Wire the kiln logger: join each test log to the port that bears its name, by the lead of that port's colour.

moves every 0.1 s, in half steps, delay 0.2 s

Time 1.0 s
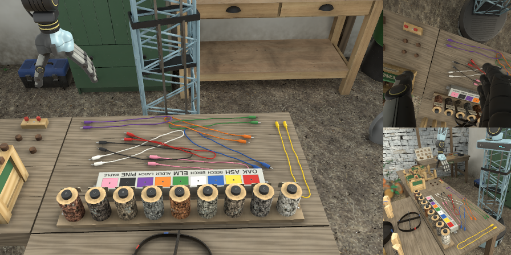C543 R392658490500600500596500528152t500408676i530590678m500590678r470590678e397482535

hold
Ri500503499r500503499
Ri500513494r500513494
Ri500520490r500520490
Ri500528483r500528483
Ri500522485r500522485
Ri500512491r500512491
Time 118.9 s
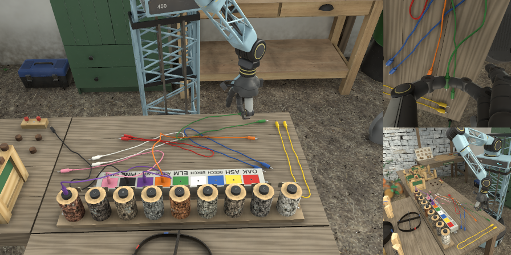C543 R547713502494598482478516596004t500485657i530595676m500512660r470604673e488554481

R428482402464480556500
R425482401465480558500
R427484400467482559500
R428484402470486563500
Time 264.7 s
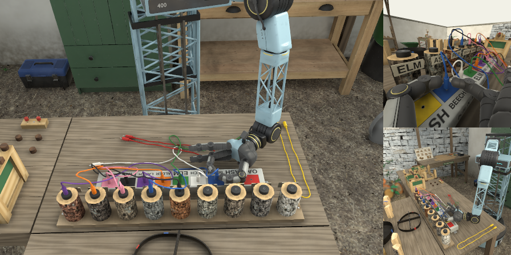C543 R519715428430508429429501571017t500479658i530625657m500519660r470624657e558597505

R497490497505500496500t500503500m500498500
R499492496t500505500m500496500
R497496497m500496500
Rt500504500m500496500
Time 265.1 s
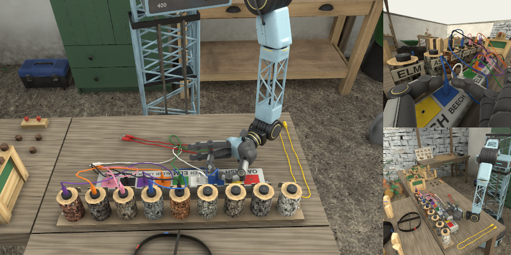C543 R519713428430511430429500571016t500479658i530625657m500518660r470624657e557593504

Rt500503500m500496500
R500500500t500503500m500496500
R500502500t500499500m500500501
R500508500t500504497i500497503m500492495r500497502
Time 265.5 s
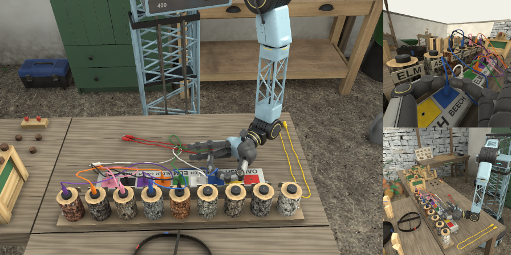C543 R518712427430512430429500571006t500484658i530625657m500514660r470624657e557592504

R500512500t500508494i500493506m500485491r500493506
R500514500t500511493i500493506m500483489r500492506
R498518501t500513493i500492506m500480488r500492506
R498522501t500515492i500492506m500477486r500492506
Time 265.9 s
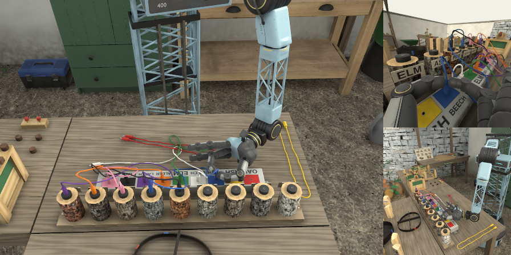C543 R519713427430511430429500571003t500485657i530622659m500511659r470621659e557593504

R500524500t500516490i500492506m500475483r500492505
R500526500t500518488i500492505m500472480r500492505
R501526502t500518488i500492505m500470479r500492505
R501530502i500492505r500492505
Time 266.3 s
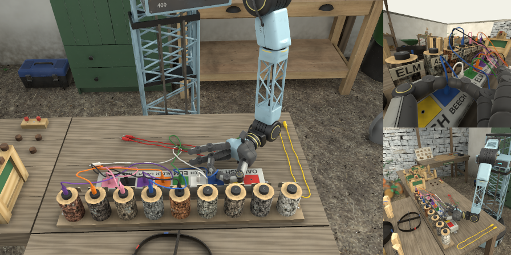C543 R518714427430511430429500571000t500487656i530612667m500511658r470612667e556595503

R500502500i500492505r500492505
Ri500492504r500491504
Rt500518488i500495502m500470478r500492504
hold
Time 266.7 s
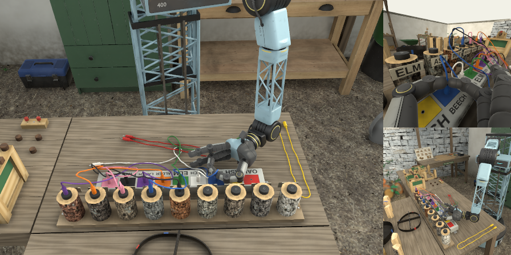C543 R518714427430512430429500571000t500488656i530603673m500510659r470603672e556594503

Rt500518488i500496501
hold
hold
R501500502
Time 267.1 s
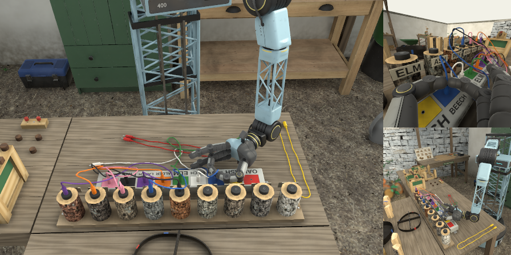C543 R518714427430512430429500571000t500488656i530596676m500510659r470597675e556594503

hold
R500500500t500518489m500471479r500497501
hold
Ri500500501
Rt500515491i500497502m500475483r500495502
Rt500513492i500499501m500477485r500497501
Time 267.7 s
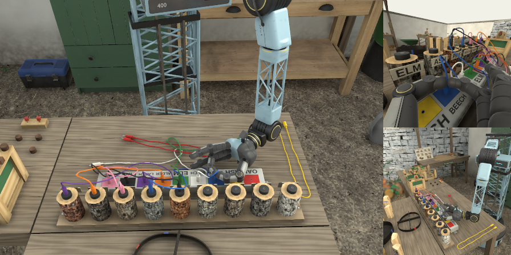C543 R518714427430512430429500571000t500488657i530594676m500510659r470596675e556594503

Rt500504496i500512494m500489492r500510495
R500498500t500493501i500521489m500504499r500520489
Rt500488502i500527482m500511501r500524485
Rt500488502i500520486m500512501r500519487
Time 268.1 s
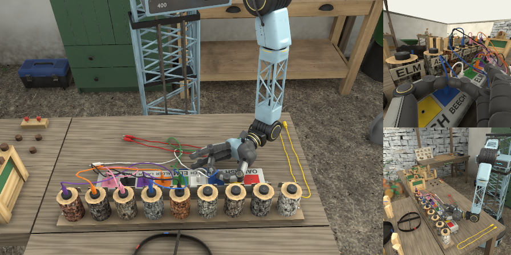C543 R518714427430512430429500571000t500488657i530593677m500510659r470595676e556594503

Rt500492501i500511491m500510502r500512491
Rt500497500i500506495m500504501r500506495
Rm500501500
Rm500499500
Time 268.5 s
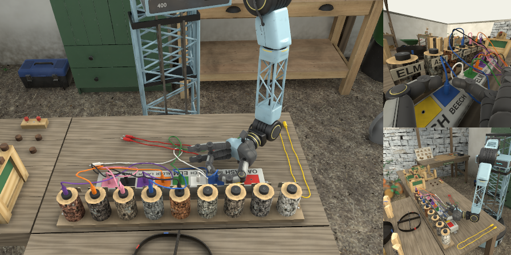C543 R519714427430512430429500571022t500476658i530622659m500521660r470623659e556594503

Rr500502498
R501500502r500503497
hold
R506498507
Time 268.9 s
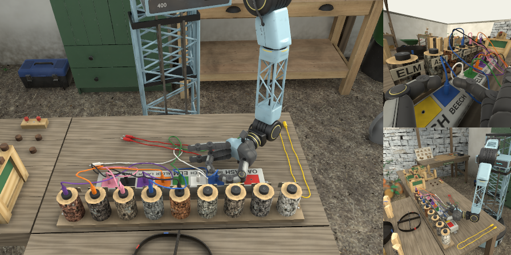C543 R519714427430512430429500571023t500476658i530624657m500522660r470622659e556594503

R515494516
R535488536r500504496
R559480560502500499500
R575476578512500497500
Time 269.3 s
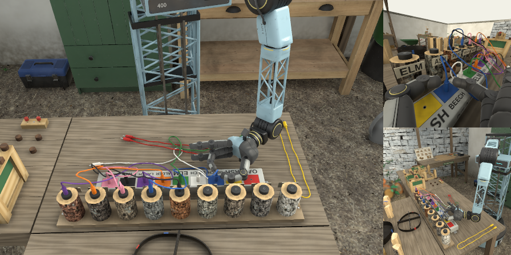C543 R521713430430512430429500571023t500476658i530624657m500522660r470622659e557593504

R580478587530502495500
R576482588546500493500
R571486586559498489500
R568488582567494487500
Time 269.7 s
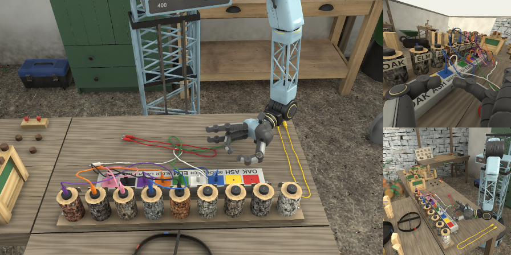C543 R537709447431524432429491570023t500476658i530624657m500522660r470622659e563582510

R565490581568490484500
R563494582568488482500
R563496582567484480500
R563496582566480477500
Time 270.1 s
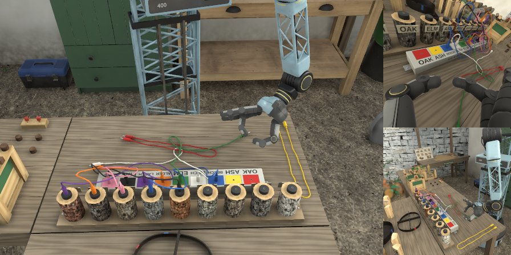C543 R552707465438559447423468555023t500476658i530624657m500522660r470622659e555560508

R563498582563476473500
R563500582562474471500
R563500580559472468500
R563504580556472465500
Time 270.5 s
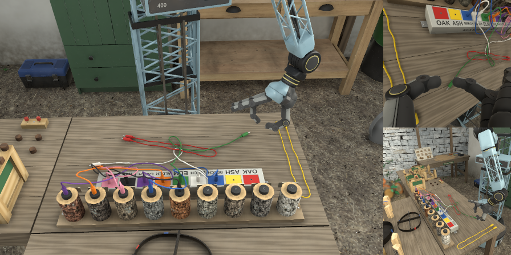C543 R566707484457586473410463524023t500476658i530624657m500522660r470622659e540548502

R564510583552472464500
R561522580544474466500
R556540569531482472500
R540550551520490482500
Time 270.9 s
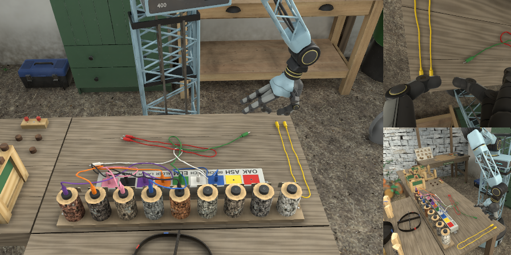C543 R580709502481598502402481492023t500476658i530624657m500522660r470622659e523549492

R520548525
R506534507
hold
R498502499
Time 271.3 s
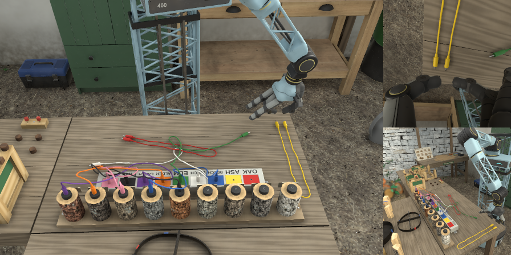C543 R587718512490599512402492484023t500476658i530624657m500522660r470622659e520561486

hold
hold
R506504492
R513508482500502500500
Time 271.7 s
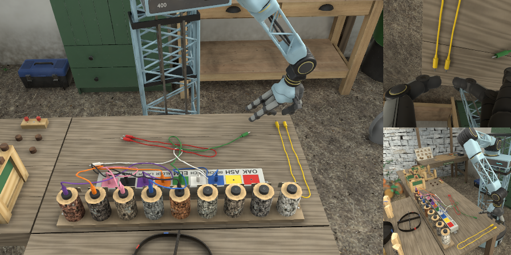C543 R587719511491599513401493484023t500476658i530624657m500522660r470622659e520563486

R521514473501504502500
R525518466501508502500
R527526465499512502500
R523532470499514504500
